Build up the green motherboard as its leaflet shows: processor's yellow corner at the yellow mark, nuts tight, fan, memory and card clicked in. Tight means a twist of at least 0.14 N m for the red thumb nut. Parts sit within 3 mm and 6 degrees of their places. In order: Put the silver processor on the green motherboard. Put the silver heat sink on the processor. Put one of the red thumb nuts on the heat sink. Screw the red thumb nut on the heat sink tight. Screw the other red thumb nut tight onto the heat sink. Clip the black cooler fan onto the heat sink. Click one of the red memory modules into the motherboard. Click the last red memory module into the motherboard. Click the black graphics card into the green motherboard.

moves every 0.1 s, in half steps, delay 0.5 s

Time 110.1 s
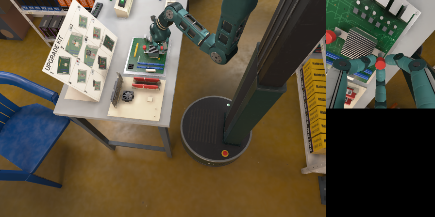C565 R482725439501600500600499496019t500481652i516509652m486508652e546679394

R498500500500550500500t500508496i489494494m511494494
R500498500500592500500
R500498498500608500500t500506497
R500498500500614500500
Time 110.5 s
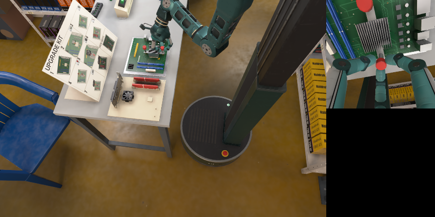C565 R482725439500600501572500569019t500481652i516509652m486508652e538678403

R500498500502612500500t500505498i493496496m508495496
R500498500502604500500t500502499i497499499m503498499
R500498500502582500500t500499500i501500500m499500500
R500498500502518500500t500499500
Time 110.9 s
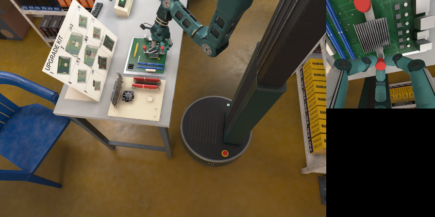C565 R482725440500600500585500553015t500484651i514508651m487507651e540678401

R500500500502450500500
R500500500500408500500
R500500500498392500500
R500500500498386500500
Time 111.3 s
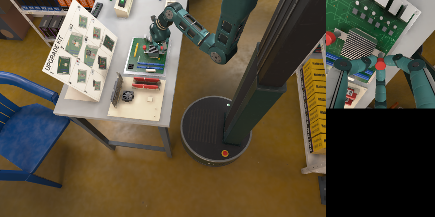C565 R482725439501600499597499476015t500483651i514508651m487508652e548679392

R498500500498388500500t500498501i502501501m501500501
R498500500498396500500t500501500i498499499m502499499
R500500502498418500500t500505499i493496497m507496497
R500500502498482500500t500509496i488493494m511493493
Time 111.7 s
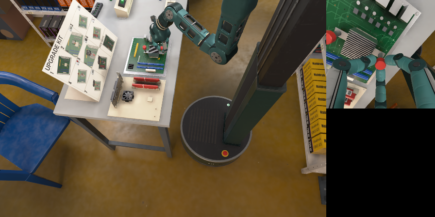C565 R482725439501600500600499496018t500482651i515509651m486508652e546679394

R500500500500550500500m511494494
R500498500500592500500t500506497i491495495
R500498500500608500500t500504498i492496496m509495495
R500498500500614500500t500506497i491495495m510494494
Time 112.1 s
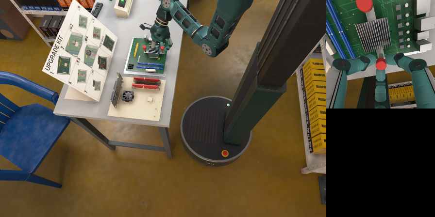C565 R482725439500600501572499569019t500481652i516509652m486508652e538678403

R500498500502612500500t500504498i493496497m508495496
R500498500502602500500t500502499i498499499m503498499
R500498500502582500500t500499500i501500500m499500500
R500498500502516502500t500499500
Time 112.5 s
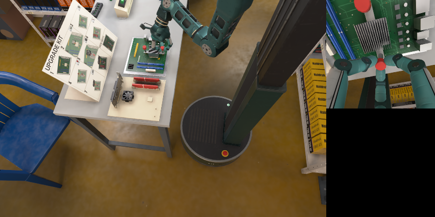C565 R482725440500600500585500553015t500484651i514508651m487508651e540678401

R500500498500448500500
R502502500500408500500
R500502500500392500500
R500500500498388500500
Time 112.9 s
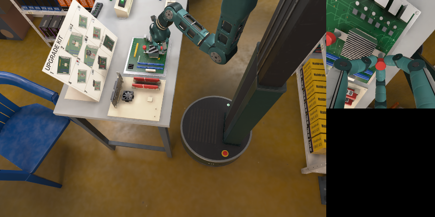C565 R482725440501600499597499476016t500484651i514508651m486508652e547679393

R500500500498390500500t500498501i502501501m501500501
R498500500498396500500t500501500i498499499m502499499
R498498500498418500500t500504499i493496497m507496497
R500498500500482500500t500508497i489493495m511494494
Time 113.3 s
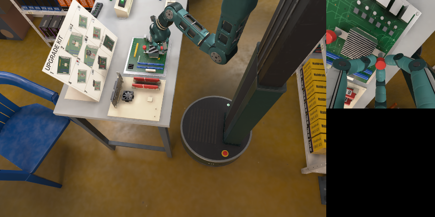C565 R482725439501600500600499497018t500482651i515509651m486508652e546679394

R500500502500550500500t500507497i489494495
R500498500500592498500
R500498500500608500500i491495495
R500500500500614500500
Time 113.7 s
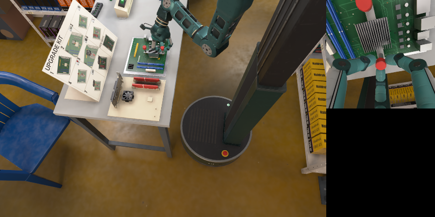C565 R482725439500600500572500569019t500481652i516509652m486508652e538678403

R500500500502612500500t500504498i493496496m508496496
R500498500502604500500t500501499i498499499m503498499
R500498500502582502500t500499500i501500500m499500500
R500498500502516502500t500499500i501501500m499501500
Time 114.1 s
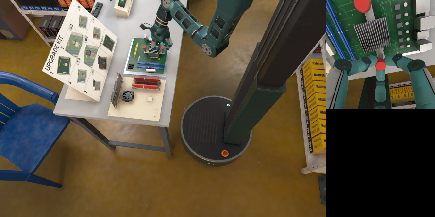C565 R482725440501600500585499553015t500484651i514508651m487508651e540678401

R500500500500450500500
R500502500500408498500
R500500500500392500500
R500500500500388502500
